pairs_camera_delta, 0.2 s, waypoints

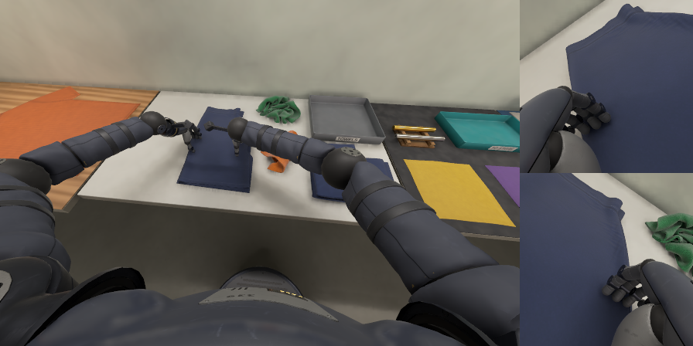R -91 -114 746, -13 54 83, 12 -82 56, 65, tips 15 7 124, 21 87 125, 4 87 125, -12 88 122, -28 89 109. L -281 -131 759, 14 57 81, -11 82 -56, 65, tips 15 -7 124, 21 -87 126, 4 -87 125, -13 -87 122, -28 -89 109. Base. Head 6 54. Camera 563, 0 -58 -81

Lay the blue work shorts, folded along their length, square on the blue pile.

R: position x=+0 y=+3 z=+2 thumb thumb_x=+0 thumb_y=+0 thumb_z=+0 index index_x=+0 index_y=-1 index_z=+0 middle middle_x=+0 middle_y=+1 middle_z=+0 ring ring_x=+0 ring_y=+0 ring_z=+0 little little_x=+0 little_y=+0 little_z=+0 | L: position x=+1 y=+3 z=+2 grip=-1 thumb thumb_x=+0 thumb_y=+1 thumb_z=+0 index index_x=+0 index_y=+0 index_z=+0 middle middle_x=+0 middle_y=+0 middle_z=+0 ring ring_x=+0 ring_y=-1 ring_z=+0
